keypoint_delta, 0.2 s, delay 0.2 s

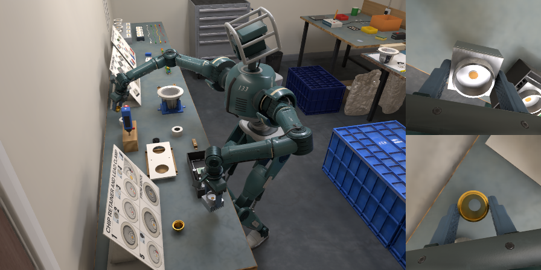R -509 902 1591, -34 92 20, 50 0 87, 44. L 37 889 844, 0 100 1, -52 0 86, 63. Base. Camera 971, 0 57 82, 100 0 0

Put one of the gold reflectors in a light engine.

R576439447524508479501508477 L487452579511500495487500504 B500500500
